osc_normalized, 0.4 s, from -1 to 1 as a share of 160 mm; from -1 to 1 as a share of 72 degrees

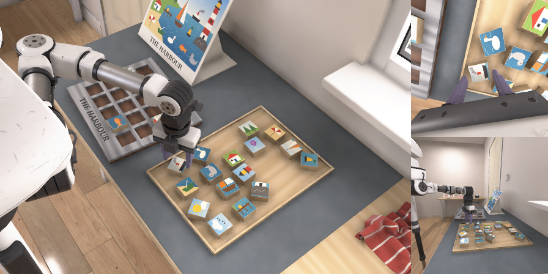R 563 -17 55, -1 -1 -100, 38 -92 0, 55. Base. Camera 100 -552 982, 47 44 -76, 71 -71 3

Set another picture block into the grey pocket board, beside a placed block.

[0.006, -0.002, -0.124, 0.000, 0.000, 0.007, 0.00, 0.000, 0.000, 0.000]
